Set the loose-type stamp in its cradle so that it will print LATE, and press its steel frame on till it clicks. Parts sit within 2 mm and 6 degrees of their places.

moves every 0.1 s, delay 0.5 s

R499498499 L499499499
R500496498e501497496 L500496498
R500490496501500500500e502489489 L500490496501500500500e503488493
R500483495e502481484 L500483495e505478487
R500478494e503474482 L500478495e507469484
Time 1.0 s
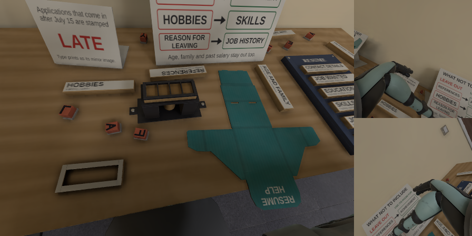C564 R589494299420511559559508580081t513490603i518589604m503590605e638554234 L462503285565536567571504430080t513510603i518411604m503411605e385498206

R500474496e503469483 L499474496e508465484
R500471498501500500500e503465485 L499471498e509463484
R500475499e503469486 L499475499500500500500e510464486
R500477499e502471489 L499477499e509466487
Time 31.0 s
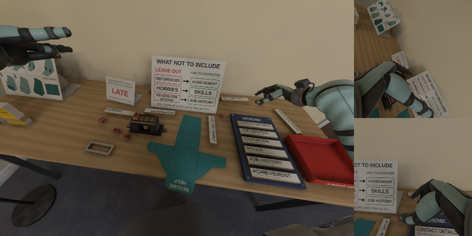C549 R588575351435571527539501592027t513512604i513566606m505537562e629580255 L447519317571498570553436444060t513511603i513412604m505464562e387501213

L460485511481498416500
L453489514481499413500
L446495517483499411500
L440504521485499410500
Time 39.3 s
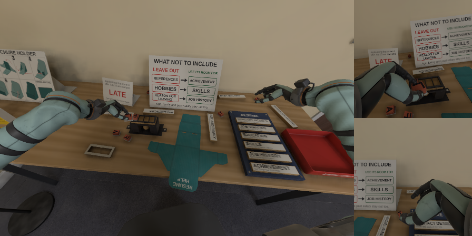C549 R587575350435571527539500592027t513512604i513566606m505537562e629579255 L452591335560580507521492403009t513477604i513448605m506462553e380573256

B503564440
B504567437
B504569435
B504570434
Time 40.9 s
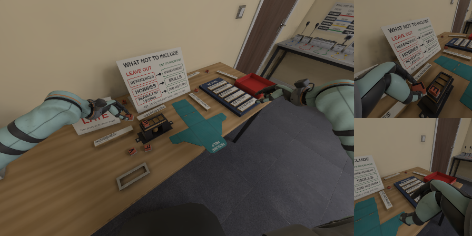C549 R588575350435571528539500592027t513512604i513566606m505537562e630580255 L452591336560580506521492403009t511477604i513448605m506462553e382573257

B500513488
hold
Lt503487496
hold
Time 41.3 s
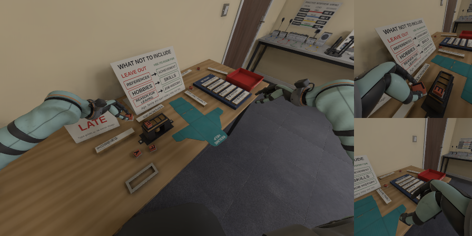C549 R588575350435571528539500592027t513512604i513566606m505537562e631580255 L452591336560579506521492403009t512477604i513448605m506462553e382573257

hold
hold
hold
L512497499499507500500
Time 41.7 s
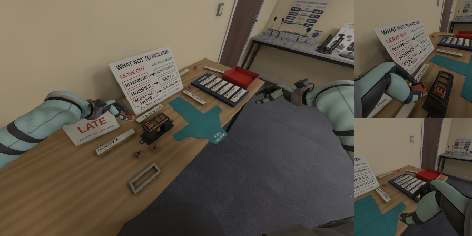C549 R588575350435571527539501592027t513512604i513566606m505537562e630580255 L452591336560580506521492403009t512477604i513448605m506462553e382573257

L526496500499515501500
L530496503499518501500
L528496506498517501500
L525496509499517501500
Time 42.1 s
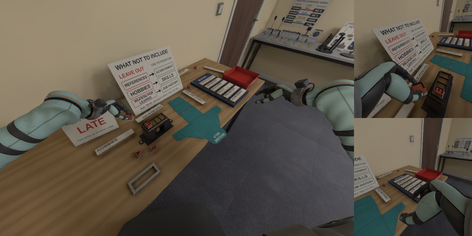C549 R588575350435571527539501592027t513512604i513566606m505537562e630580255 L452591335560580506521492403009t513477604i513448605m506462553e381573256

L523497512499517500500
L522498516499517500500
L521499519500517501500
L519500521500517501500
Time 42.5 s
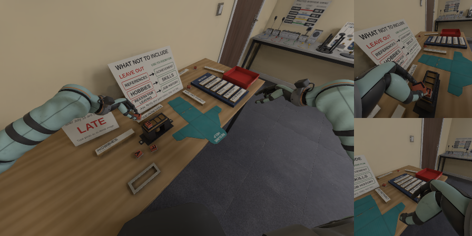C549 R588575350435571527539501592027t513512604i513566606m505537562e629580254 L464590337558581490497490401009t513477604i513448605m506462553e387573266

L516501521500517502500
L514503519500517502500
L513505516500516501500
L511508513500516501500
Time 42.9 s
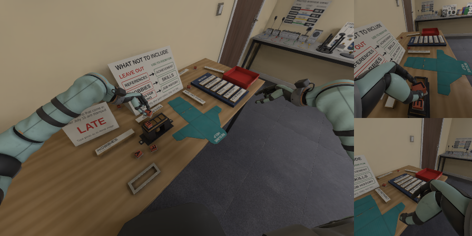C549 R588575350435571527539501592027t513512604i513566606m505537562e630580254 L474590344553581473471488405009t513477604i513448605m506462553e399572277

L509511510500516502500
L507515506500512502500
L504517504501508501500
L501511501
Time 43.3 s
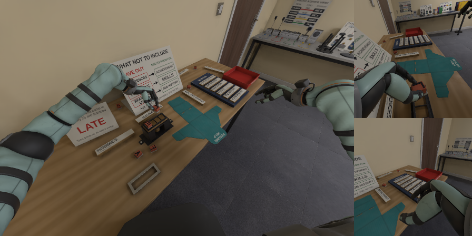C549 R588575350435571527539501592027t513512604i513566606m505537562e629580254 L481592352542581460447486416009t513477604i513448605m506462553e414569287

hold
hold
hold
L500503499501500500500
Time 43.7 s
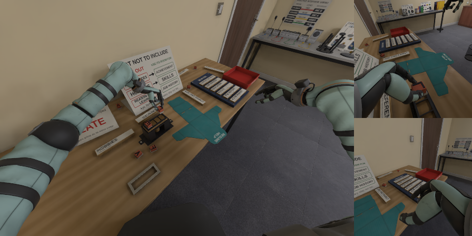C549 R588575350435571527539501592027t513512604i513566606m505537562e629580254 L484599355532582452432484428009t513477604i513448605m506462553e427567292

L501508498502499500500
L501509498
L500509498
L499508498
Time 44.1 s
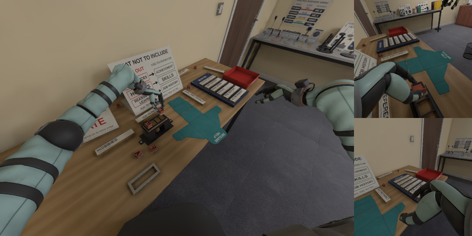C549 R588575350435571527539501592027t513512604i513566606m505537562e630580254 L484600356532582452432485429009t513477604i513448605m506462553e428567292

L499505498
L499502498
L499501498
L501500499
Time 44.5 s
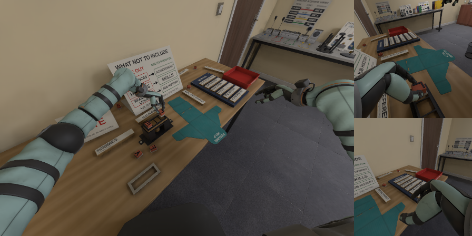C549 R588575350435571527539501592027t513512604i513566606m505537562e629580254 L484604356532583454432486428009t513477604i513448605m506462553e428570292

L502499499500500499500
L501499499501500497500
L499500498501500494500
L497501497502500491500
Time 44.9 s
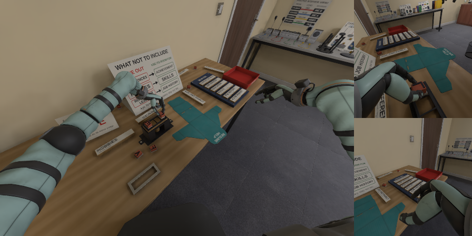C549 R588575350435571527539501592027t513512604i513566606m505537562e629580254 L484607355532583454432486428009t513477604i513448605m506462553e428571291

L496502497502499489500
L495502498502499491500t500487497
L496502498502500494500
L498501498501500496500
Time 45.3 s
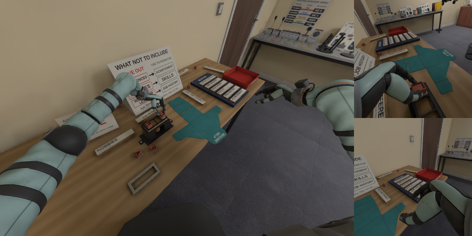C549 R588575350435571527539501592027t513512604i513566606m505537562e629580254 L485607356536582455432490428009t513477604i513448605m506462553e428573291

L499499498
hold
hold
Lt500493498i501507498
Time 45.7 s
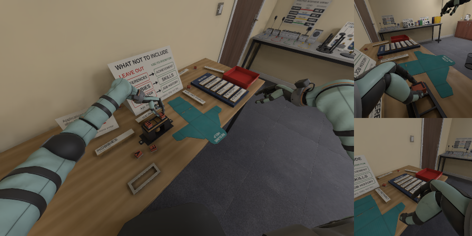C549 R588575350435571527539501592027t513512604i513566606m505537562e630580254 L484609355546578457432501427009t513477604i513448605m506462553e426578288

L499499498500500501500t500501500i500501500
Li500499500
Lt500502500i500499500
Lt500502500i500498500
L499496499t500503500i500498500
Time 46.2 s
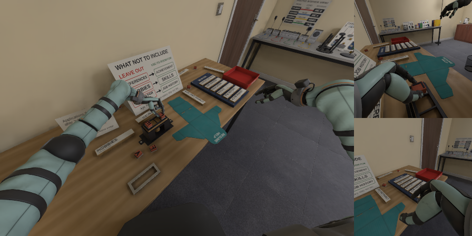C549 R588575350435571527539501592027t513512604i513566606m505537562e629580254 L484609355548577457432502427009t513477604i513447605m506462553e425578288

L494481500t500508500i500490499m500501503
L488466499t500508500i500489500m500500505
L480466488500499500500m500500505
L472473474500498500500m500500505
L468484464499498500500i500499500m500501504
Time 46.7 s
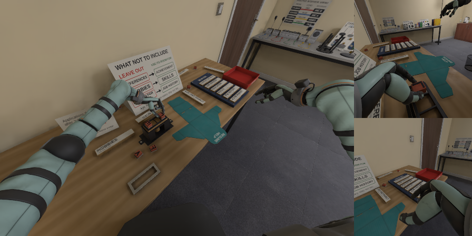C549 R588575350435571527539501592027t513512604i513566606m505537562e629580254 L484609355547577457432501427013t513479604i513445606m506462553e425578288

L468494458m500501503
L468501457499499499500m500500502
L468508458499499499500
L471518461498499499500
